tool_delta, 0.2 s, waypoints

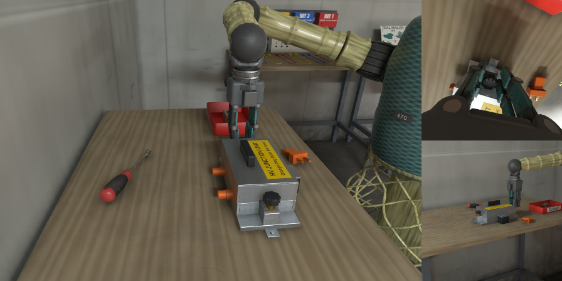R 88 333 716, 0 100 -1, 98 0 20, 31. Base. Camera 409, 1 44 90, 100 -2 0

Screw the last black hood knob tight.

R501501500500500511489 B500500500
